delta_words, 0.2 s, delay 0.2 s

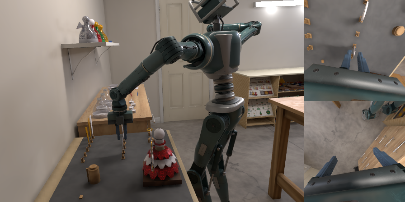R 453 120 1691, 0 100 0, -64 0 -77, 110. L -161 412 907, -1 100 0, 100 1 9, 20. Base. Camera 1306, -1 26 96, 100 5 0

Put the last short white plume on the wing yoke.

R right 0 L right 1 down 12 tipaway 0 B500500500
